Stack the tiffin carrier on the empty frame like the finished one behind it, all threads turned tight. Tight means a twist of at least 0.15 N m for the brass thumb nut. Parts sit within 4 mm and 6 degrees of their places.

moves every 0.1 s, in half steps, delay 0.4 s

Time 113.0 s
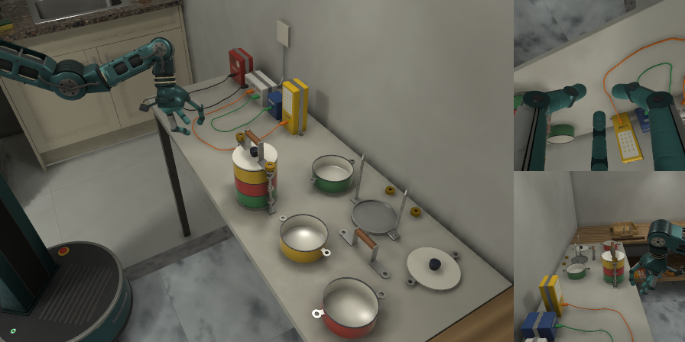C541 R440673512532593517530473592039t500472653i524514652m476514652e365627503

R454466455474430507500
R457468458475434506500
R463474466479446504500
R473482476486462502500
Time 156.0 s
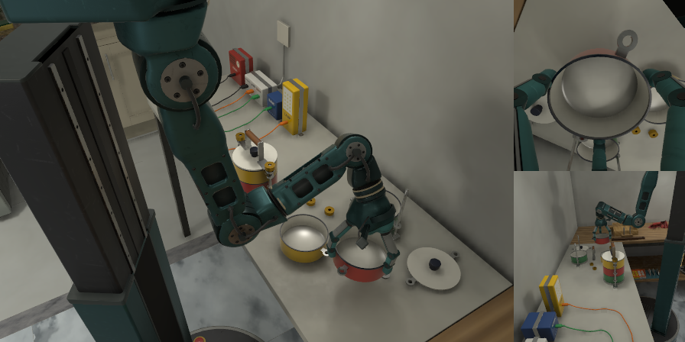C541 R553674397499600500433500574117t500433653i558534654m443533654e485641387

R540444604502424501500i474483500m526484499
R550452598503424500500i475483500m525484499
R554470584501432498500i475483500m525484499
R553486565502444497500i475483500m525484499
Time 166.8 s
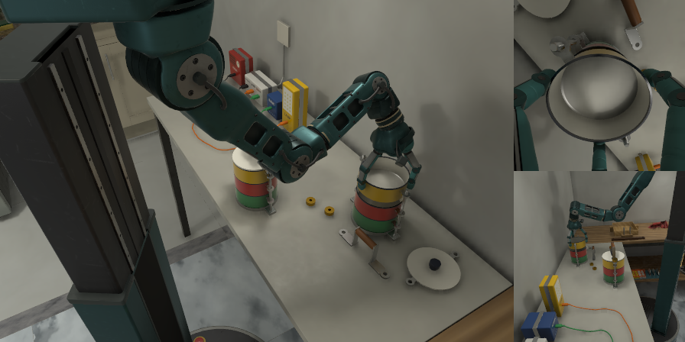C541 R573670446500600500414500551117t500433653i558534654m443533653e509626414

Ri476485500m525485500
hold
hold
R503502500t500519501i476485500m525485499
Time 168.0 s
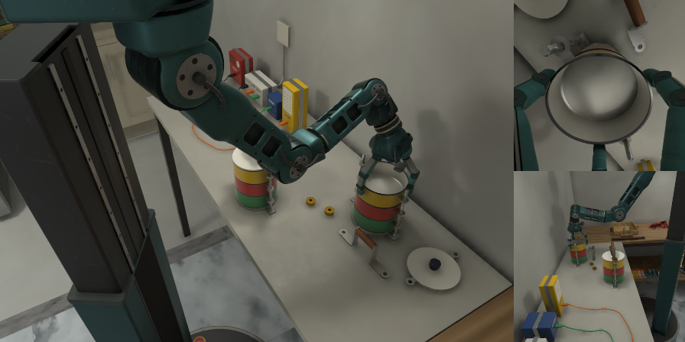C541 R574674446500600499414501551117t500433653i558534654m442533654e509626413

Rt500493500i505503500m495503500
Ri506504500
Rm496503499
Ri501501499
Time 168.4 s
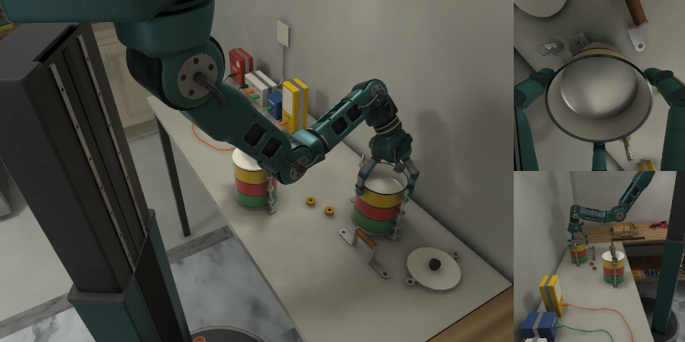C541 R573674446500600499414500551122t500430653i561535653m440534654e509626413

R500490500m498501499
R500462500
R506436489t500506500i499499500m502499500
R523422462498502503500t500512500i494497500m508496500
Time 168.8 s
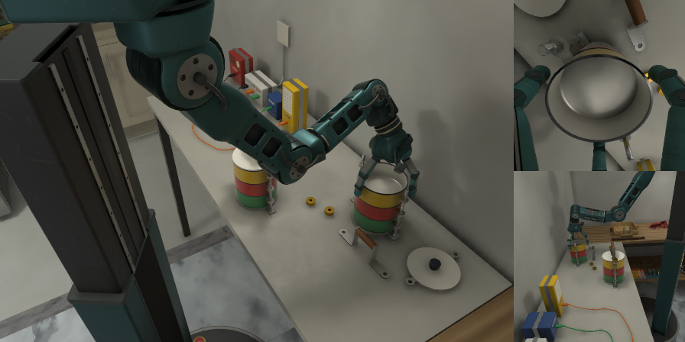C541 R573674446499600500414499551135t500423653i567538653m435537653e509626413

R539428432495504506500t500512500i490494500m510494500
R558450408493504505500i490494500m510494500
R567482397493498505500t500504500i490494500m510494500
R570520400495488503500t500503500i490494500m510494500
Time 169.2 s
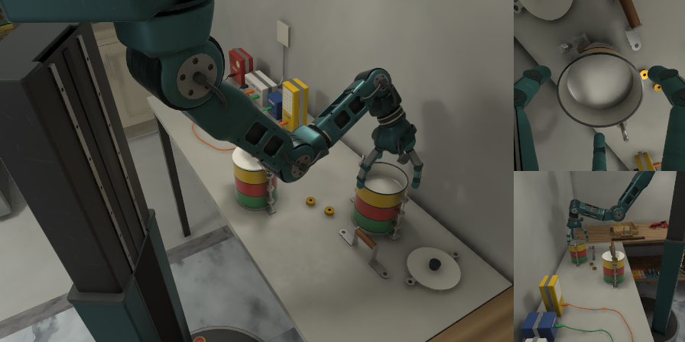C541 R574665444499600500414500551132t500426653i565538653m436537653e510626414

R564558410497480500500t500504500i490494500m510494500
R550590430501474498500t500506500i490494500m510494500
R536610445505470497500t500508500i490494500m510494500
R527614450509472495500t500509500i490494500m510494500
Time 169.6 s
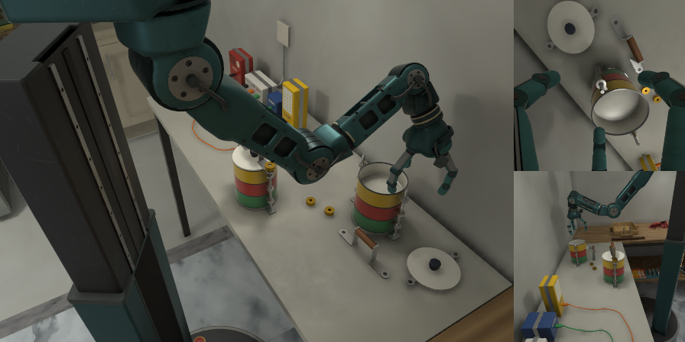C541 R587657425495600495414498551106t500437653i553531653m448530653e519622408

R523604452509478495500t500509500i490494500m511494500
R517586460507486495500t500508500i489494500m511494500
R513560474504494495500t500511500i489494500m510494500
R506532489501498496500t500512500i495497500m505497500
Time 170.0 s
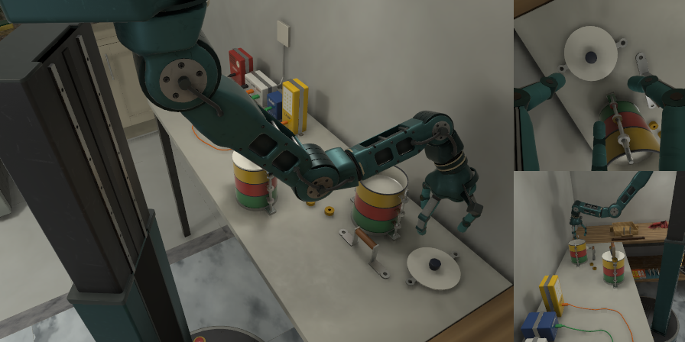C541 R598679409497600497405498532080t500446653i540523653m461522653e520625396

Rt500513500i495497500m504498500
Rt500510499i498499499
Rt500507497i488493496m511494496
R500502500t500504500i497498500m502499500
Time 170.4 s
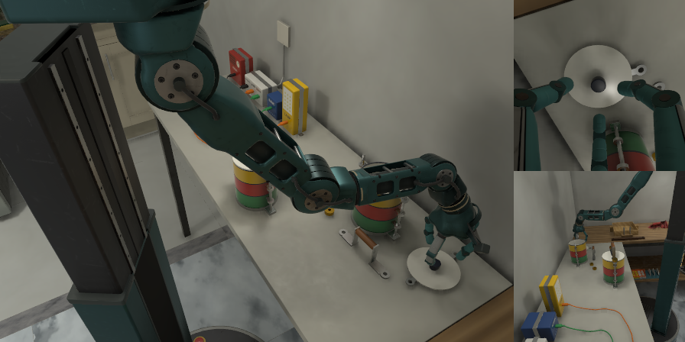C541 R601692403499600500403499526057t500456653i529517653m472516653e520626392

R500518500t500507500i494497500m505497500
R500540500501500498500t500509501i493496502m506496502
R500546500t500511500i491495500m509495500
R500540500t500511500i496498500m504497500
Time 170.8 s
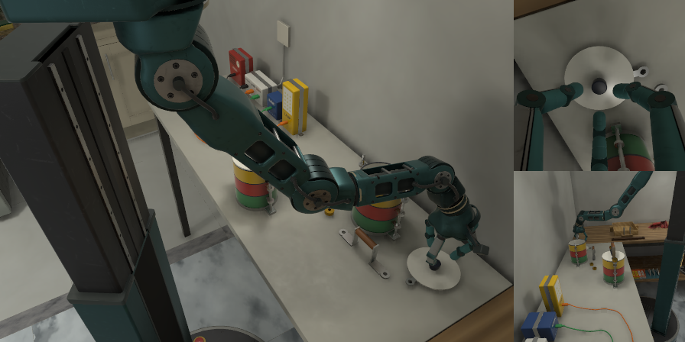C541 R601692403500600500403500525037t500469651i521512651m479512651e520626392

R500524500t500505500i496498500m504498500
R500512500t500502499i496498498m504498498
Rt500511494i483490491m517491491
Rt500520489i473485482m526485482
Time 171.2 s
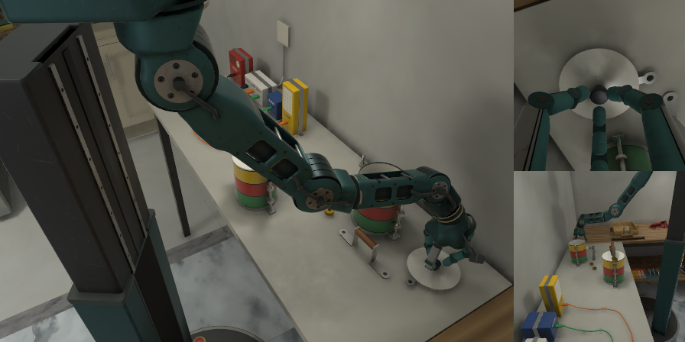C541 R601700403500600500403500525022t500478652i516509652m484509653e521625392

Rt500524487i470483478m530483478
Rt500523487
hold
Rm529484479
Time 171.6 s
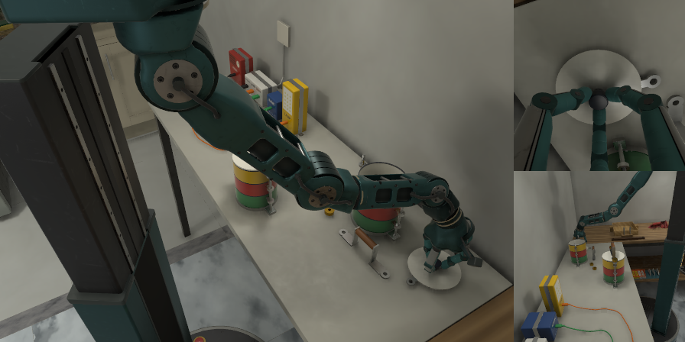C541 R601702403500600500403500525018t500481652i515508652m486508652e522624393

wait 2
R498470499500502500500
R497444498500508503500
R487446497505532509500
R478464495509560517500
R477482497511574519500
R478492498510580516500
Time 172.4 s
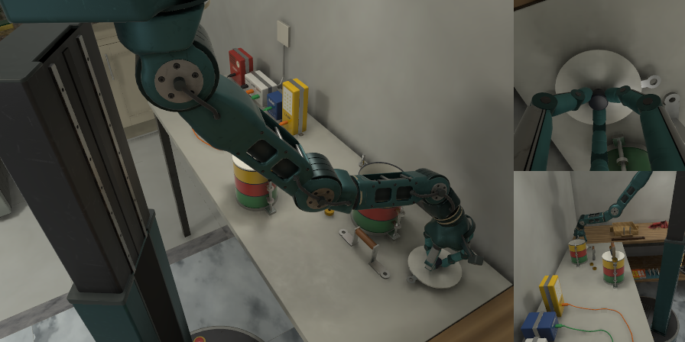C541 R601698402500600500404500527018t500481652i515508652m486508652e521625392

R481500498508580512500
R484500498507580508500
R487502497505582507500
R490504497502582504500
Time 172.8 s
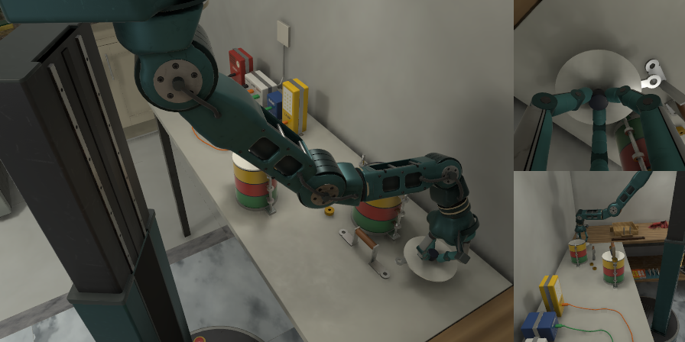C541 R596692402491599509424487564018t500481652i515508652m486508652e523623393

R492504494500582503500
R493506492500582500500
R496504489498582499500
R496504486496580499500
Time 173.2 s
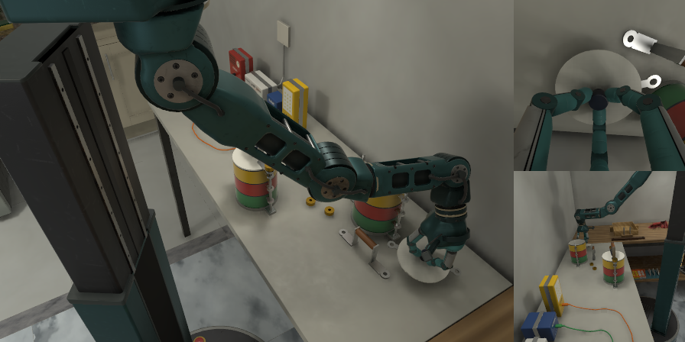C541 R593692402494598519475480595018t500481652i515508652m486508652e528619393

R496500486496580499500
R494500485497582498500
R497496485497582498500
R498494486497580498500
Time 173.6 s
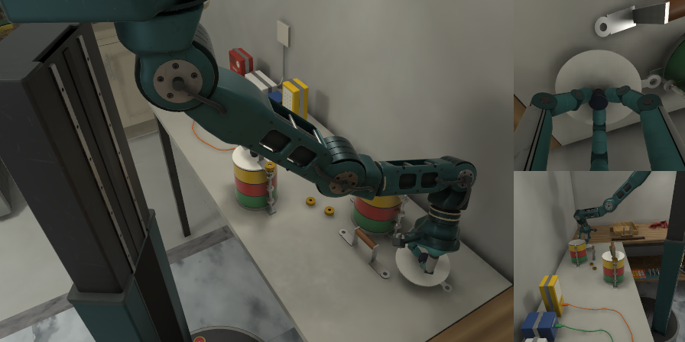C541 R592694400508598517540481590018t500481652i515508652m486508652e532615393

R503488490498580499500
R503484492500582500500
R511476496503582500500
R514470501506580499500
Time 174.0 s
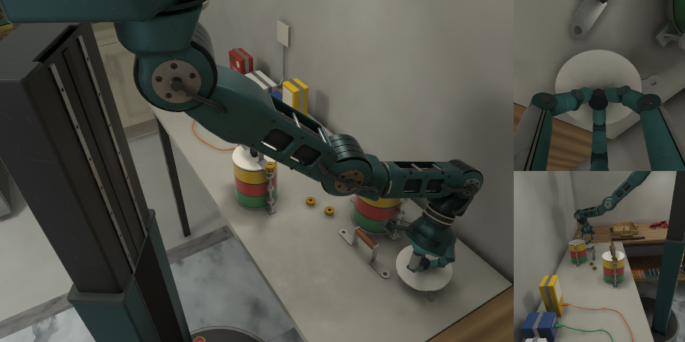C541 R591694397516598509579482558018t500481652i515508652m486508652e533614392

R519460508508580499500
R523452513510582500500
R529440521513580500500
R533428529514580498500
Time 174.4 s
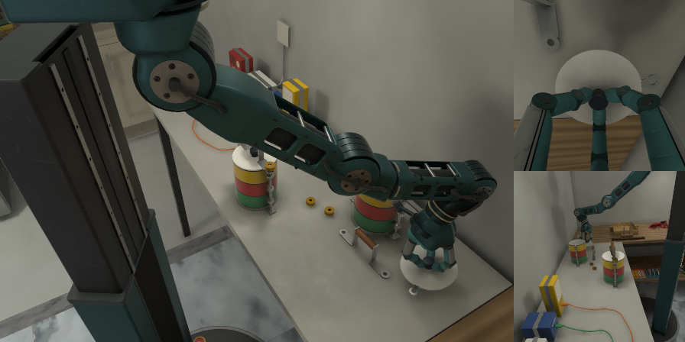C541 R593690395519598499598481503018t500481652i515508652m486508652e536611389

R531416538516578500500
R525408546519574502500i471484479m529485480
R514404557519570502500i471484479m529485480
R498406567516566505500i471484479m529485480
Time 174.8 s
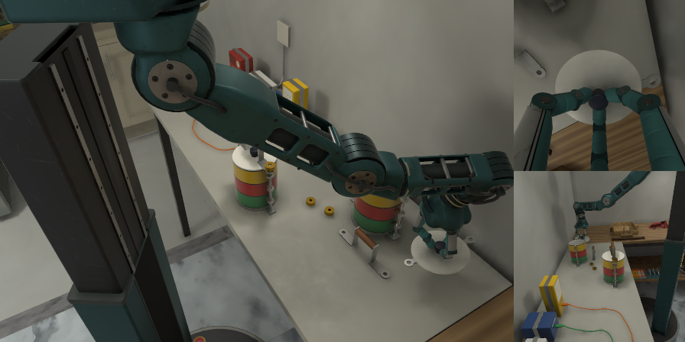C541 R599676400517598496578484440018t500481652i515508652m486508652e538610386

R478412579513560506500i471484479m529485480
R459422587511556509500i471484479m529485480
R438444591508554512500i471484479m529485480
R424466593506552512500i471484479m529485480
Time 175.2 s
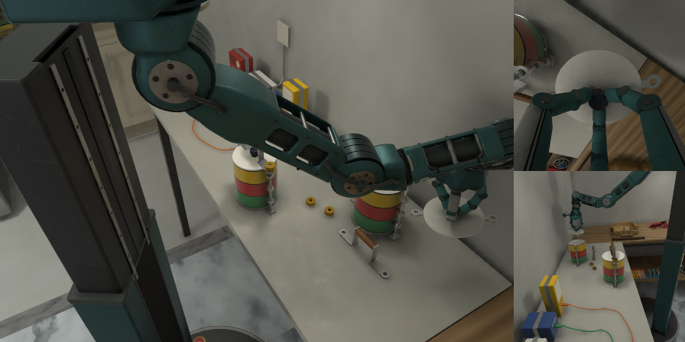C541 R603659410515599500543493410018t500481652i515508652m486508652e537610387

R412494591503548512500i471484479m529485480
R410518581503542512500i471484479m529485480
R427540559500530510500i471484479m529485480
R450552537499520507500i471484479m529485480
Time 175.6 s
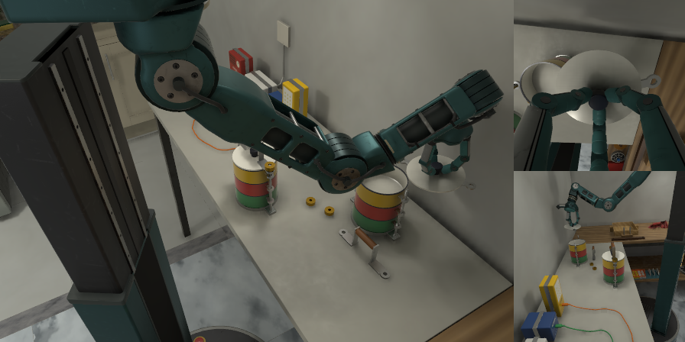C541 R592644429508600502504502400018t500481652i515508652m486508652e532615394

R473546517499510504500i470484479m529485480
R491532505i470484479m529485480
R500514500i470484479m529485480
R501504498500500500500i471484479m529485480
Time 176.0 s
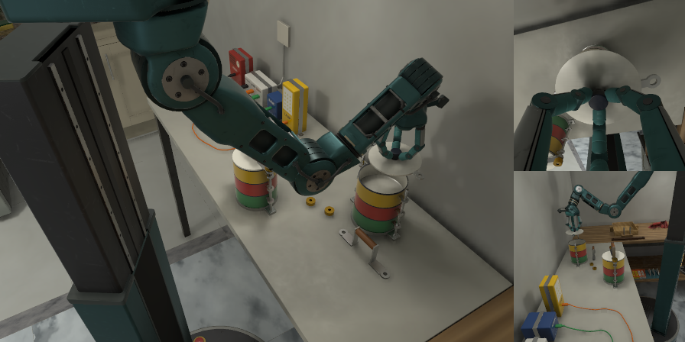C541 R575650444501600501477501403018t500481652i515508652m486508652e520624402

Ri471484479m529485480
Ri470484479m529485480
R498500499i470484479m529485480
R498508499498500499500i470484479m529485480
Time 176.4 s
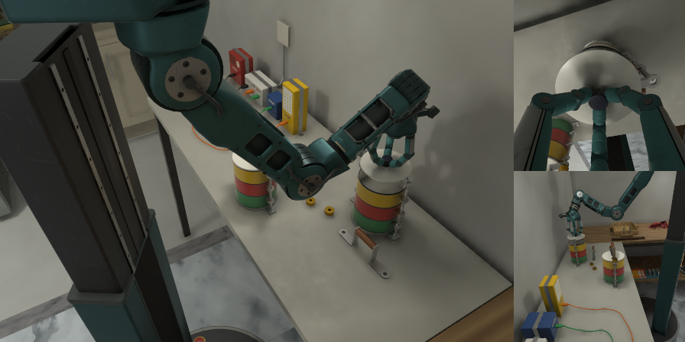C541 R573655445499600501474501403018t500481652i514508652m486508652e515627402

R498518499i470484479m529485480
R500520500i470484479m529485480
R500518500i470484479m529485480
R500516500i470484478m529485479
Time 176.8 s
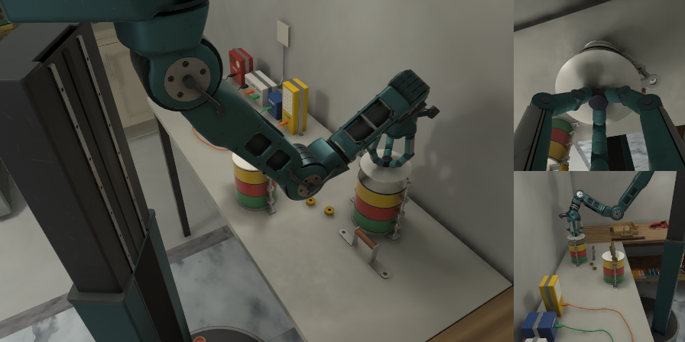C541 R573656445500600501474500403018t500481652i514508652m486508652e515627402

R498514499i470484478m529485479
R498514499i470484479m529485480
R500516500i470484479m529485480
R500516500i470484479m530485480
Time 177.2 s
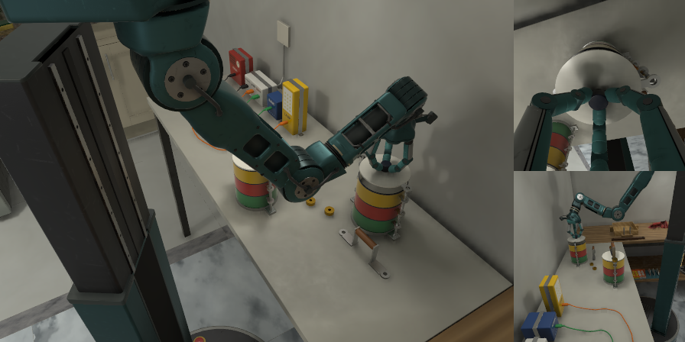C541 R573660445500600500474500403018t500481652i514508652m486508652e514628402

R500516500i470484478m530485479
Ri470484478m530485479
Ri470484478m530485479
Ri470484479m530485480
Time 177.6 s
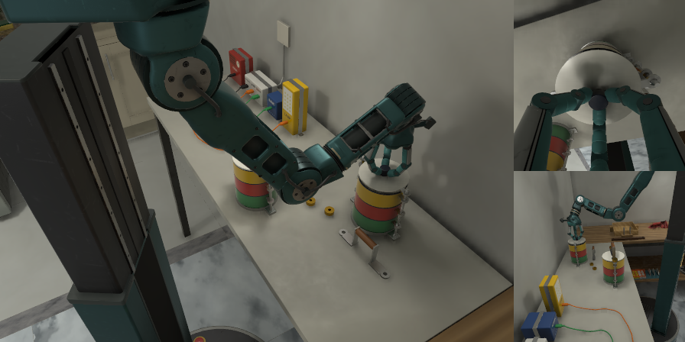C541 R573663445500600500474500403018t500481652i514508652m486508652e513629401

Ri470484479m530486480
R500500500t500517491i477488485m523489485
Rt500506497i491496496m508496496
Rt500499500i501500500m499500500
Rt500499500
Rt500499500i501501500m499501500
Rt500498500i501501500m499501500
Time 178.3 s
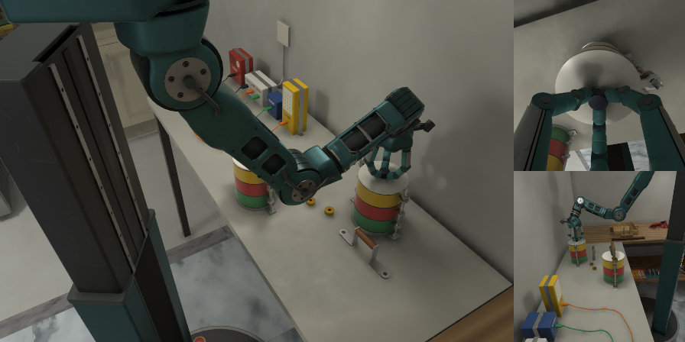C541 R573665445500600500474500403022t500479652i516509652m484509652e512629401

Rt500495500i506503500m494503500
Rt500494500i507504500m493504500
Rt500496500i505503500m495503500
Rt500499500
R500478500498498499500t500501500
R502450497498494499500t500499500i502501500m498501500
R519446489495472496500t500497500i503502500m497502500
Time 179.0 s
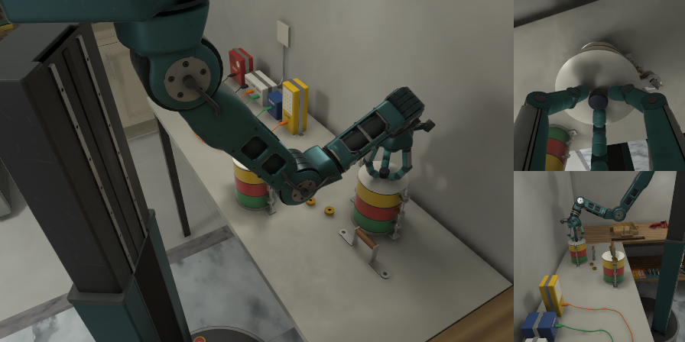C541 R573665445500600500474500403034t500473652i522512652m479512652e512629401

R539462477492444494500
R554480471493428489500
R561492472496424486500
R562502473498426483500
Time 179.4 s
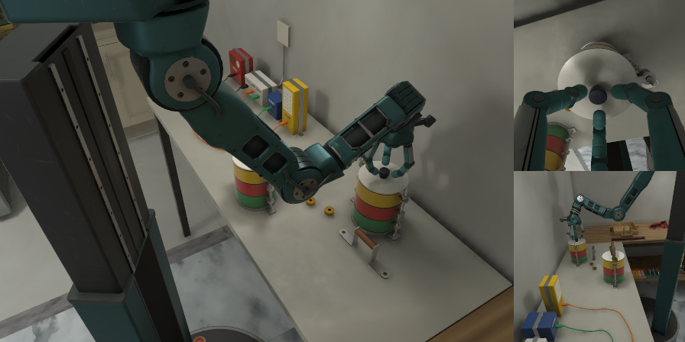C541 R574659445501600499478500402037t500473652i523513652m477513653e516626402

R561508475499428482500
R557514476501430480500
R554518477500434477500
R551522477499434476500
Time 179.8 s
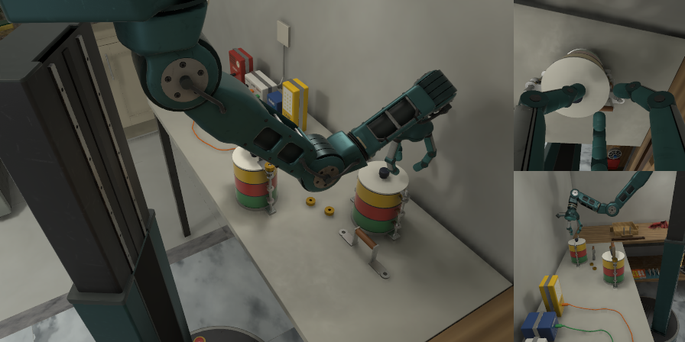C541 R584655440509600497522495403042t500470652i526515653m475515653e525620402

R546522478497434475500
R540522478494434472500
R534520476490432471500
R527518478487430472500
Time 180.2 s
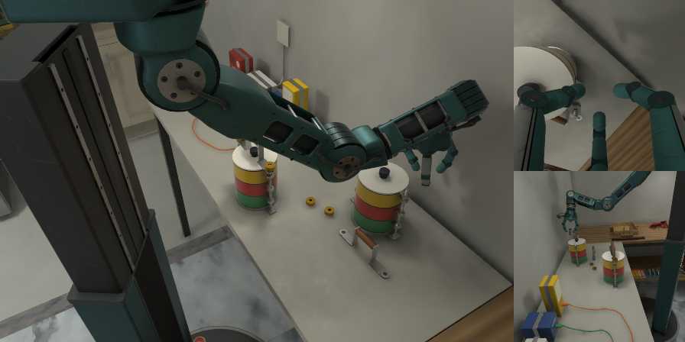C541 R597658435523597505566488426043t500470652i526515653m474515653e533612400

R523512480484428472500
R517508482480428474500
R510502485477428477500
R503498487475428480500
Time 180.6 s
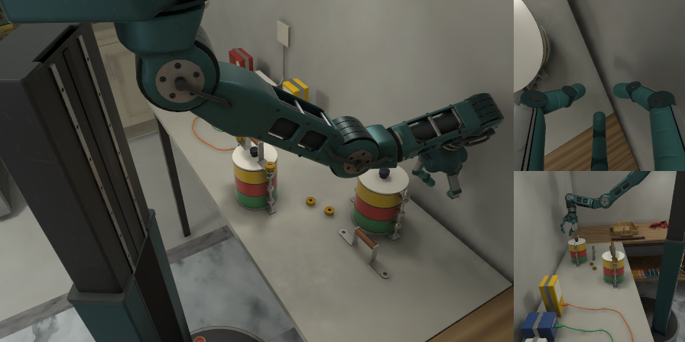C541 R606663430537592516589470466043t500470652i526515653m474515653e537608398

R499494489472428480500
R492492488471428482500
R486488489470430484500
R476486488467430487500
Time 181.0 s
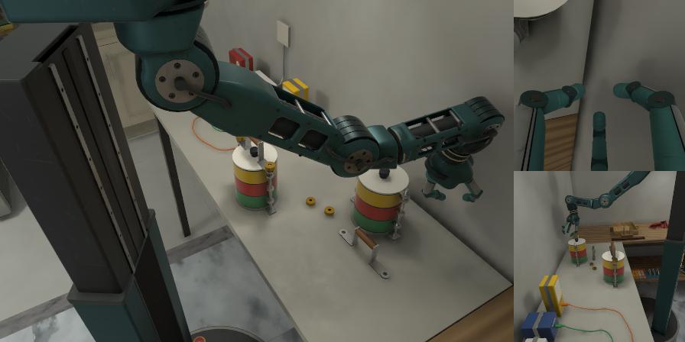C541 R610664426542587526583451526043t500470652i526515653m474515653e536609398

R467486489466430488500
R456486488466430491500
R444488486465430493500
R431494484465430493500
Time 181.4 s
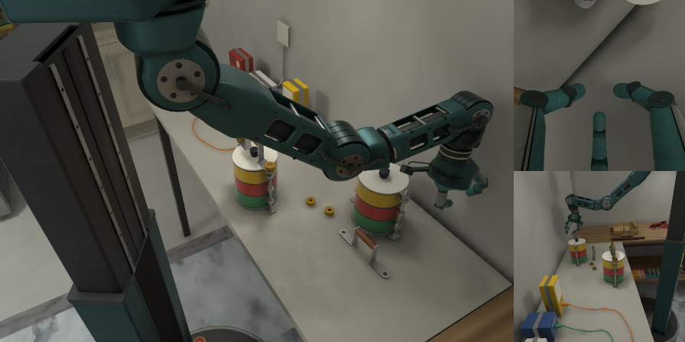C541 R608662423539588529550454573043t500470652i526515653m474515653e531614400

R420502482465428495500
R411510480465428495500
R407520479467428494500
R402534478471428492500
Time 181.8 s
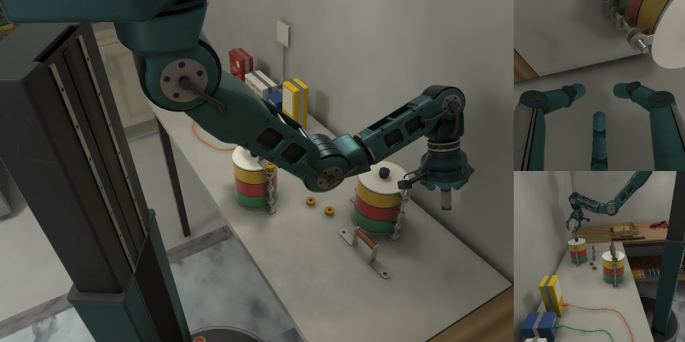C541 R599660421532591525509471595043t500470652i526515653m474515653e523621401

R403546481473428492500
R412562489478432493500
R424578499485438493500
R451580507494456495500
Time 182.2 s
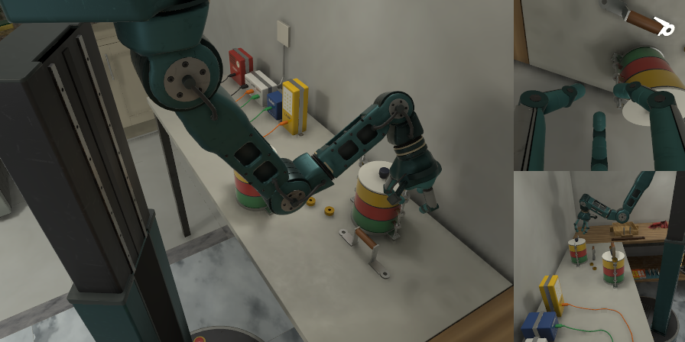C541 R581662416525595516457496590043t500470652i526515653m474515653e505634397

R478568508500476497500
R497540508501492498500
R500516503
R502502501
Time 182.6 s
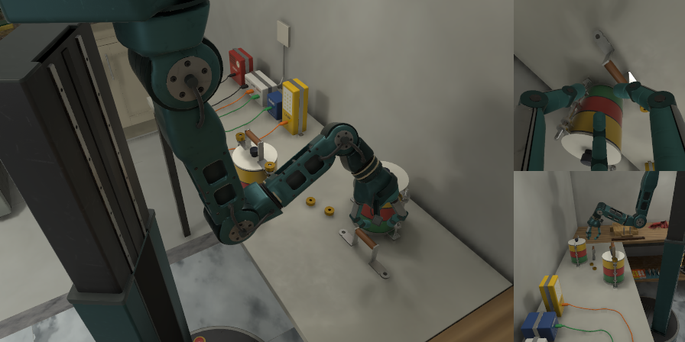C541 R560677414524596513417513554043t500470652i526515653m474515653e476643384

hold
hold
hold
R506522502t500504500i496498500m504498500
